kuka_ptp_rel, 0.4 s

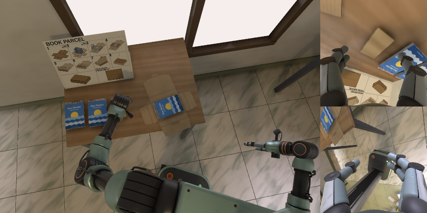R joints -6 18 110 47 -95 91, 398 -197 144, 6 48 -87, 19 -86 -47, 65, tips 0 -41 146, 12 40 147, -12 40 147. L joints -9 40 91 26 -73 -26, 407 516 68, 15 23 -96, -87 49 -2, 116, tips 0 67 146, 12 -66 147, -12 -66 147. Torso joints 801. Base. Camera 128 217 1151, 31 8 -95, 29 -96 2

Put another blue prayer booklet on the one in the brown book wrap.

R: GRIP(65.2)
L: PTP_REL {A1 -7.81, A2 11.40, A3 -4.36, A4 14.01, A5 14.49, A6 -17.02}
L: GRIP(115.6)
